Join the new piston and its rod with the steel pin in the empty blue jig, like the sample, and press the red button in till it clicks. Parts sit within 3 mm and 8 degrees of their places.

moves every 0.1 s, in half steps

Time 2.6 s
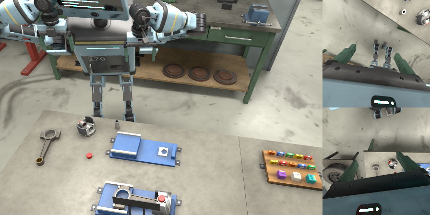C544 R390653498500600500599500510110e319627502 L483658489500600500401500490110e548628524

hold
B500501500
B501503499
B502505498
B503508496
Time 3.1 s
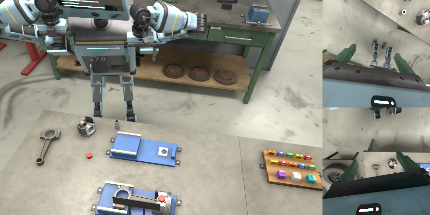C544 R390653498500600500599500510110e320627502 L484658489500600500401500490110e549628523

B503511495
B504514494
B505516494
B506519493
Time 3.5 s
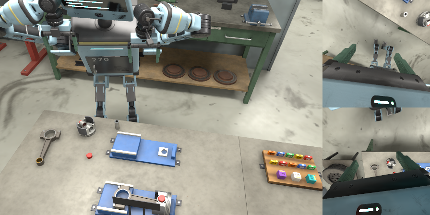C544 R395653498500600500600500508110e325627503 L489658487500600500400500492110e554628520

B506521491
B507523490
B508526490
B509528489
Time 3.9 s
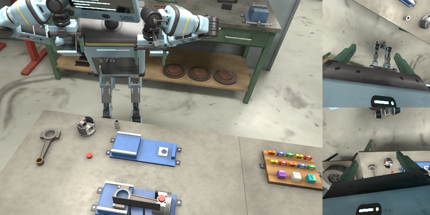C544 R403653496500600500600500505110e333627504 L496658483501600500400501495110e562628514

B509529488
B510531487
B510533486
B511534486
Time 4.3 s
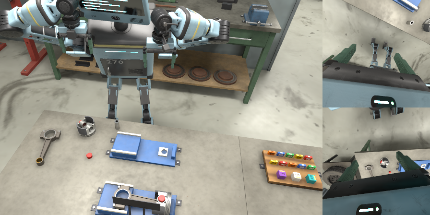C544 R414653494500600500600500501110e344627505 L506658477500600500400500498110e573628506

B511535486
B511536485
B512537484
B512538484
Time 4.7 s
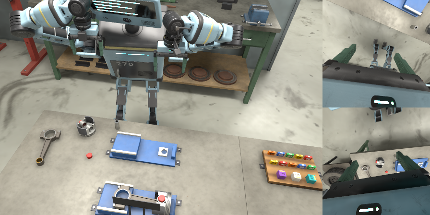C544 R424653492500600500600500497110e357627505 L516658471500600500400500502110e586628496

B512539484
B512539484
B513540484
B513539484
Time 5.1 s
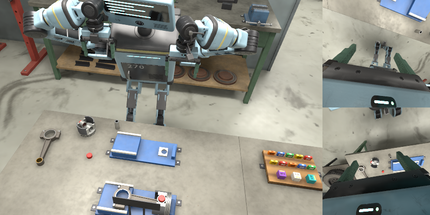C544 R439653488500600500600500492110e371627505 L530658462500600500400500508110e599628484

B513539484
B512538484
B512538485
B511537485
